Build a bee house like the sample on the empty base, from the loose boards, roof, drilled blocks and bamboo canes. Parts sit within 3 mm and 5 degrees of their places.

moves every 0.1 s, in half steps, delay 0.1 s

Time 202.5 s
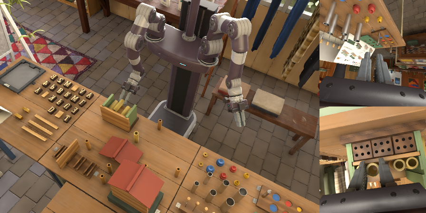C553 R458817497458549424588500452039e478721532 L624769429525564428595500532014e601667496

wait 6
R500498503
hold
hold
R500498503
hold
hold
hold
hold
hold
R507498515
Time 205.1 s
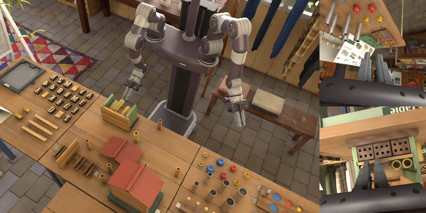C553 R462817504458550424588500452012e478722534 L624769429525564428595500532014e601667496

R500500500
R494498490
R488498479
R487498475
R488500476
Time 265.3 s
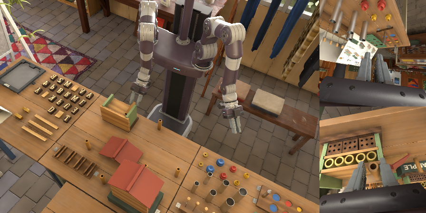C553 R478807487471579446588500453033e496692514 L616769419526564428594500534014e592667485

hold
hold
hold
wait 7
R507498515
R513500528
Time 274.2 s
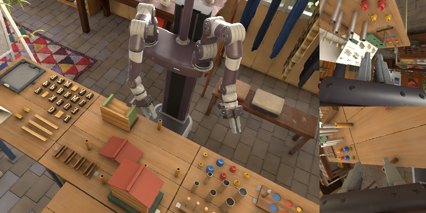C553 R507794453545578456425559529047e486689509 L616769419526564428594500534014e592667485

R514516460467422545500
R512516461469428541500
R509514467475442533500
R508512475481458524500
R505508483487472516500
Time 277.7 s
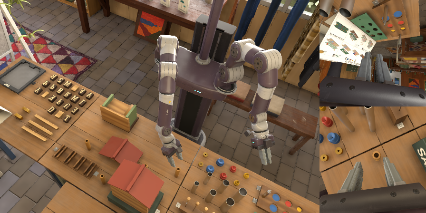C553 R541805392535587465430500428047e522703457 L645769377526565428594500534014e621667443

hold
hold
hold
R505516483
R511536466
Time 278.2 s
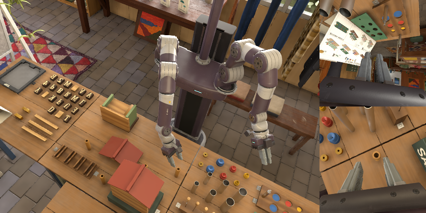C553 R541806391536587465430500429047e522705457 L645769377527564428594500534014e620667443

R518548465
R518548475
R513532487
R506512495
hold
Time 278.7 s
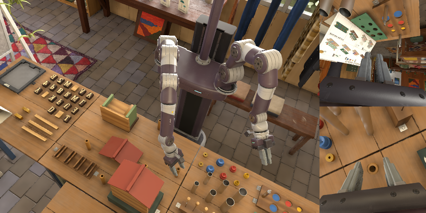C553 R545816384536587466430500428047e524717453 L645769377527564428594500534014e620667443

hold
hold
R498498501500500500467
hold
R500498503
hold
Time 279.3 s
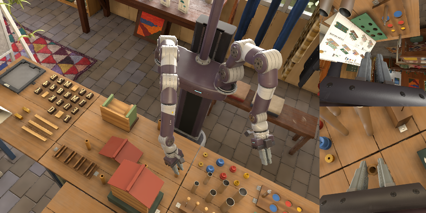C553 R545816384536587465430500429023e524717453 L645769377527564428594500534014e620667443

hold
hold
R498472507499502498500
R494444512502504496500
R485418533511512491500
R472408558519524485500
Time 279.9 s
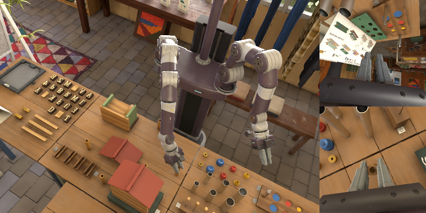C553 R544809385536586465428502430023e523707455 L645769377527564428594500534014e620667443

R458414585528534477500
R449434605536542474500
R443452615540550470500
R442460619544558465500
R442470619546566461500
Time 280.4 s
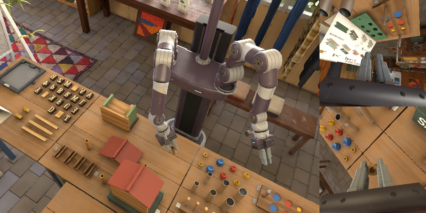C553 R532791410544585473412534466023e512685466 L645769377526564428594500534014e620667443

R442474619546572458500
R442480613545576456500
R443484605542578456500
R446486595539580456500
R449490590536580456500
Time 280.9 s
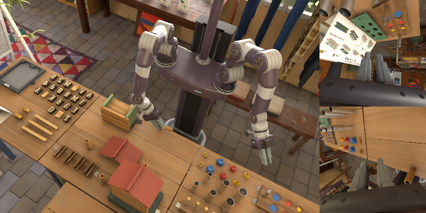C553 R517786438557576468436565541023e494677480 L645769377526564428594500534014e621667443

R448492585534582452500
R449494580531582452500
R448496575528584452500
R448498573525584454500
R448500570521586452500
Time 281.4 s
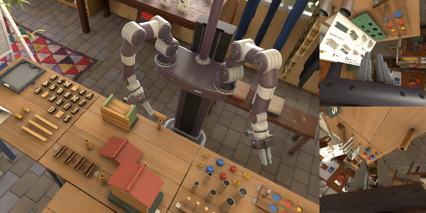C553 R504784459554563444513560579023e476680498 L645769377526564428594500534014e621667443

R447502568518586452500
R446504567514586453500
R443504566509586454500
R440506569505590452500
R435510573502590455500
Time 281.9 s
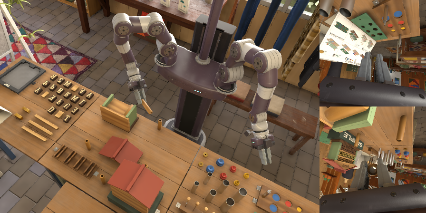C553 R489785476523553419585529544023e463687526 L645769377526564428594500534014e621667443

R431514576499590460500
R426520580495586465500
R428522576496574475500
R436524567497560484500
R452520546498540491500
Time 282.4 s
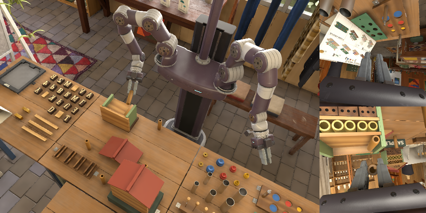C553 R471789496477549416596500473023e464696554 L645769378527564428594500534014e621667443

R463520530499524496500
R463526524502518499500
R455534524501516502500
R454542516501512504500
R458542508502506506500
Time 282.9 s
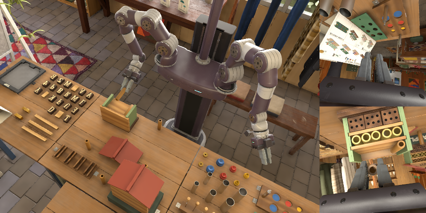C553 R460797503461549422589497454023e463704558 L645769377527564428594500534014e620667443

R475528504
hold
hold
R502498499
hold
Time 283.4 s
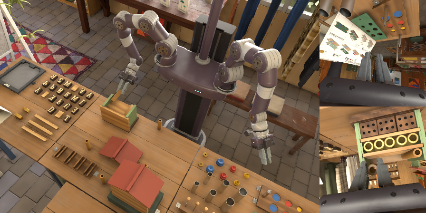C553 R456801504459549423588500453023e462707557 L645769377527564428594500534014e620667443

R499502498
R490514490
R478526482500498500500
R477528480
R480520485
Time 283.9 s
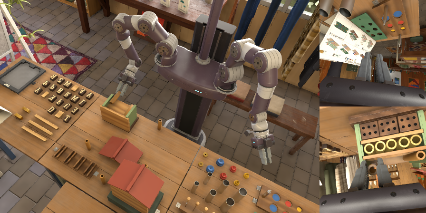C553 R453805502460549423589500454023e459711552 L645769378527564428594500534014e620667443

hold
R499500498500500500510
hold
hold
hold
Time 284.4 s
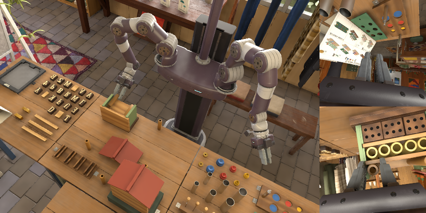C553 R451807500460549423589500454033e458712550 L645769377527564428594500534014e620667443

hold
hold
hold
hold
hold
R502500499
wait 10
R508498514
R515500529
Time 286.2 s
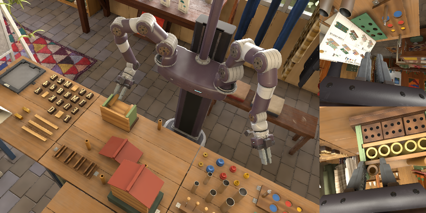C553 R451807501460549423589500454033e458713552 L645769377527564428594500534014e620667443

R519500536
R518500532
R512498518
hold
hold
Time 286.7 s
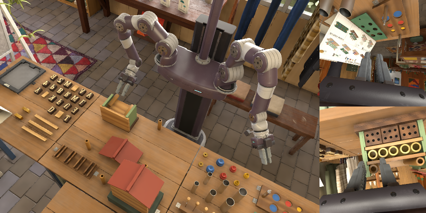C553 R455807507460549423589500454033e462713560 L645769378527564428594500534014e620667443

R500500500500500500477
hold
hold
hold
R499498498
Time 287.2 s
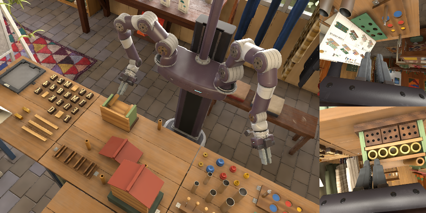C553 R455807507460549423589500454009e462713560 L645769378527564428594500534014e620667443

R494498489
R491500479
R487500474
R487498474
R488498479
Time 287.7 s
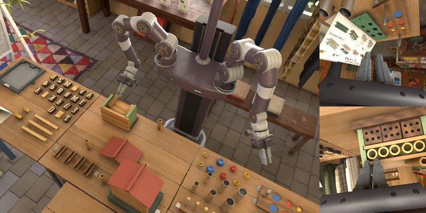C553 R452807502460549423589500454009e459713554 L645769377527564428594500534014e620667443

R491498482
R494498489
hold
hold
hold
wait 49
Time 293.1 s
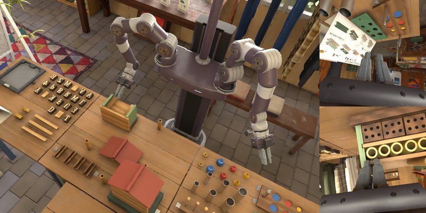C553 R451807500460549423589500454009e458713550 L645769377527564428594500534014e620667443

hold
hold
R511488520
R520472538501500502538
R523444538505496506500
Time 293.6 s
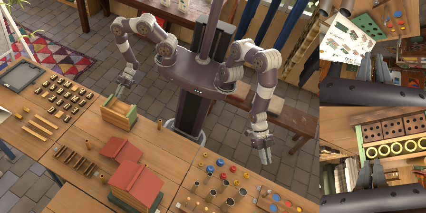C553 R452806502460549423589500454009e460710555 L645769377527564428594500534014e620667443

R520424525510492512500
R515432509510490512500
R509454492509488511500
R505464483507484512500
R502464478510480515500
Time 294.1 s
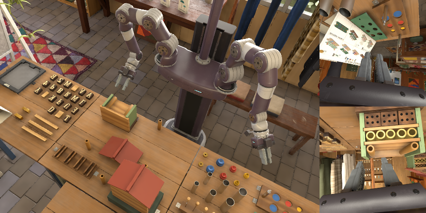C553 R456791506461552424591512461047e466693555 L645769377527564428594500534014e620667443

R501460460513466523500
R504458441516452533500
R502462419519438543500
R499468406521428552500
R497476400520424556500
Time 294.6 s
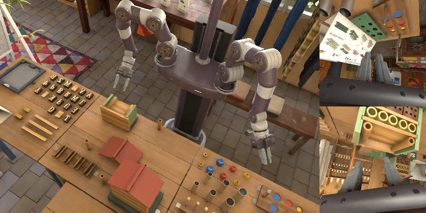C553 R456782491478555420591542504047e467680535 L645769378527564428594500535014e620667443

R497484400516424559500
R494492400513426561500
R493498398510428561500
R493504395506428562500
R490508392505430563500
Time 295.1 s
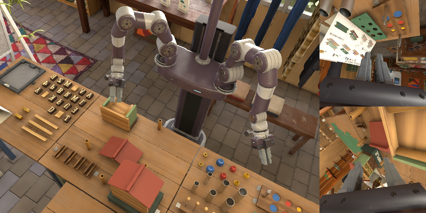C553 R454779464501562421535573558047e470678513 L645769377527564428594500534014e620667443

R488514389503430567500
R485518386501432568500
R486524383498434568500
R485528379498436568500
R483532380495442568500
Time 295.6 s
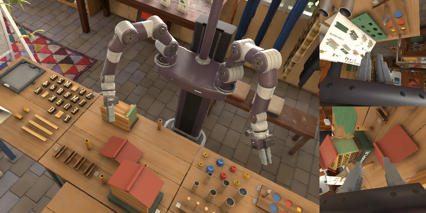C553 R450785433511568427452567556047e472687493 L645769377527564428594500534014e620667443

R484536382493446565500
R484542384490452562500
R485544392490458557500
R490542411491468546500
R490536431490476536500
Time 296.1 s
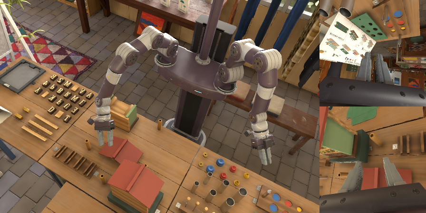C553 R446795403507569428406529519047e475706477 L645769377527564428594500534014e621667443

R493524457492486525500
R496518473493492516500
R496524467493492516500
R495534455491488520500
R496536454491490520500
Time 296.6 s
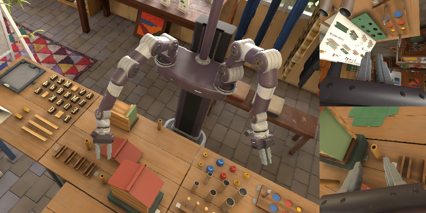C553 R445803390503566425401510505047e476720472 L645769377527564428594500534014e621667443

R497532464491492518500
R498518481494496512500
R499506496
R500498503498500501500
hold
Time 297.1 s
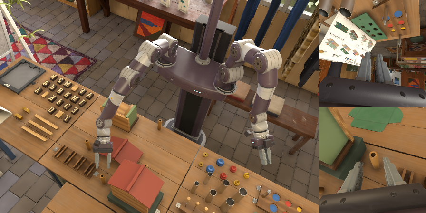C553 R444808384500562422400500499047e477728471 L645769377527564428594500534014e621667443

R499500498
R498510481497500500500
R496520463
R496530457
R499530460
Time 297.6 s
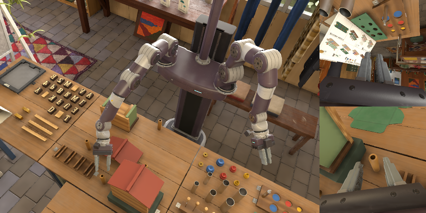C553 R444811378501562421400500499047e477737468 L645769377527564428594500534014e621667443

R501520476
R501508492
hold
hold
hold
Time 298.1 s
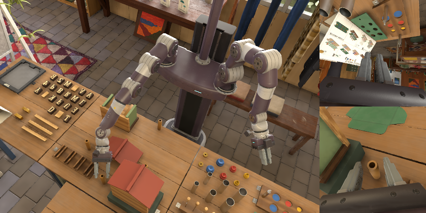C553 R443815373501561421400500499047e479745467 L645769377527564428594500534014e621667443

R500498500500500500467
hold
hold
R501498504
hold
hold
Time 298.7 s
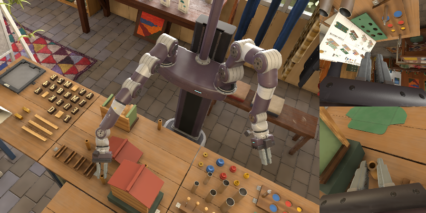C553 R443815373501561421400500499023e479746467 L645769377527564428594500534014e621667443

hold
hold
R501496504
hold
R501496504
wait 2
